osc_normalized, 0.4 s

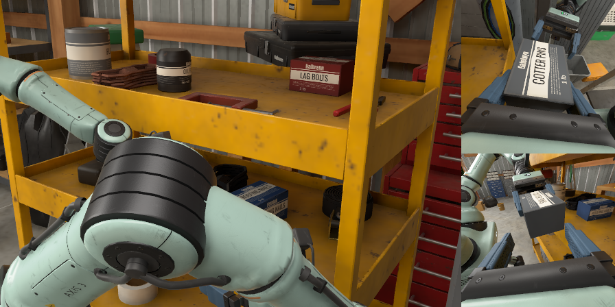R 175 -313 109, 33 93 -13, 94 -32 9, 94. L 219 -193 121, -7 -86 -50, -99 12 -7, 89. Camera -340 -656 504, 78 53 -33, 57 -82 1

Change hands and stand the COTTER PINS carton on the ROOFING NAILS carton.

[0.076, 0.034, -0.052, -0.003, 0.013, 0.159, -1.00, -0.014, 0.017, -0.004, 0.002, -0.009, -0.049, -0.68]
